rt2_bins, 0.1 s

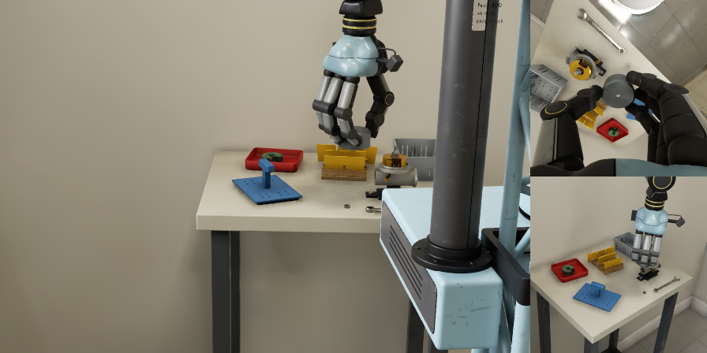R 605 191 1001, 1 0 -100, -50 86 0, 53, tips 0 -39 176, 30 21 178, 0 37 178, -30 23 178. Camera -935 483 1426, 95 -8 -31, -8 -100 1

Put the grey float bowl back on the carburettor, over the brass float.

0 132 113 130 128 128 128 190 128 128 128 128 128 128 128 128 128 128 128 128
